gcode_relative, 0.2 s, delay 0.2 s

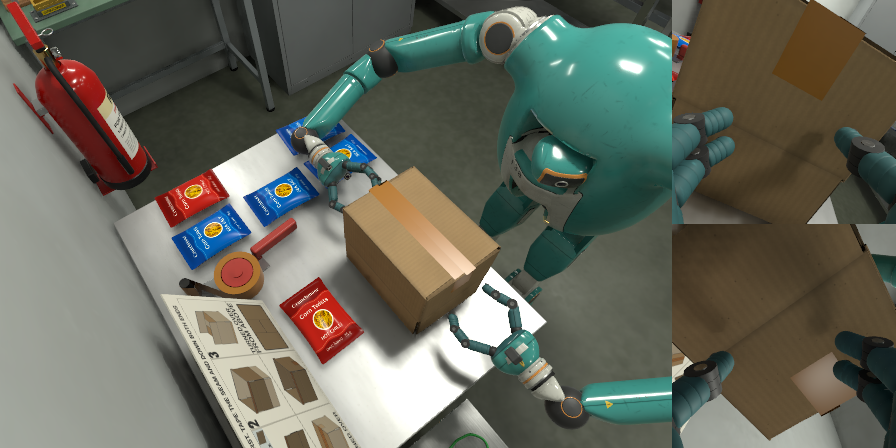R 453 -212 118, -5 100 0, -85 -4 53, 72, tips 0 -45 145, 12 44 147, -12 44 147. L 433 127 124, 3 -100 1, -90 -2 44, 72, tips 0 45 145, 12 -44 146, -12 -44 146. Base. Camera 807 260 987, -26 -45 -86, -82 57 -4

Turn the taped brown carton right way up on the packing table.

T1 G91 G1 X-0.3 Y9.3 Z10.1 A0.3 B0.7 C-0.4 S72.6
T2 G91 G1 X1.4 Y-7.7 Z9.3 A0.2 B0.8 C-0.1 S72.0
